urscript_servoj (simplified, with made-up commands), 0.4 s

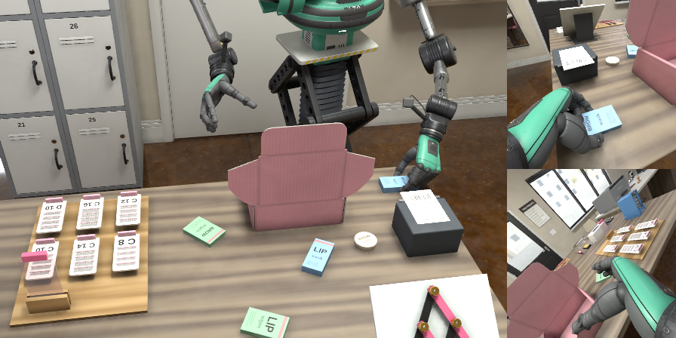R joints 20 126 -77 140 -46 -62 -124, 346 -470 193, 93 25 -25, 25 -97 -4, 96, tips 15 -12 123, 21 106 124, 4 106 125, -13 107 122, -28 104 102. L joints 43 8 -46 71 45 -50 28, 561 -93 15, -16 -50 -85, -95 30 0, 26, tips 15 -18 124, 15 -74 125, 6 -44 70, -10 -40 62, -21 -39 56. Torso joints 309. Base. Camera 1501 -902 937, -74 31 -60, 39 92 0
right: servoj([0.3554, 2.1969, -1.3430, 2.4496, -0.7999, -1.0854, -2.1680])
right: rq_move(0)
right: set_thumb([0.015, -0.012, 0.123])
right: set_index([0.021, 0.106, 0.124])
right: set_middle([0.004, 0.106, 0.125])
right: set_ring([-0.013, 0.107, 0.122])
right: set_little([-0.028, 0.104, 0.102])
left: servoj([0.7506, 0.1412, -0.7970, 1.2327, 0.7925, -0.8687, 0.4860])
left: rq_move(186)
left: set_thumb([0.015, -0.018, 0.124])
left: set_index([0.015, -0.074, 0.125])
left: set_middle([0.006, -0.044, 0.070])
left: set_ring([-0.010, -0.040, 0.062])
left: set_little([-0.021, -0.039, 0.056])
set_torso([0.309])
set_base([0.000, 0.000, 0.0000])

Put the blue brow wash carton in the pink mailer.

right: servoj([0.3555, 2.1984, -1.3442, 2.4514, -0.8011, -1.0869, -2.1676])
left: servoj([0.7380, 0.1846, -0.7819, 1.3641, 0.7582, -0.9442, 0.5665])
left: rq_move(225)
left: set_thumb([0.016, -0.030, 0.122])
left: set_index([0.016, -0.062, 0.123])
left: set_middle([0.006, -0.044, 0.065])
left: set_ring([-0.010, -0.041, 0.058])
left: set_little([-0.021, -0.040, 0.053])
